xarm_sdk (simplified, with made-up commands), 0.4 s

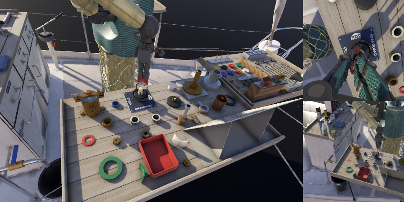R 569 -144 158, 0 0 -100, 76 -64 0, 13. Base. Camera 1131 -471 629, -57 41 -71, 48 87 12
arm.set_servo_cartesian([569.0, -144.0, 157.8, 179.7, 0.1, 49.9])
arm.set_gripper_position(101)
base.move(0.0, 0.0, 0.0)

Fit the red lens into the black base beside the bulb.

arm.set_servo_cartesian([568.2, -143.8, 130.4, 179.8, 0.1, 51.3])
arm.set_gripper_position(69)
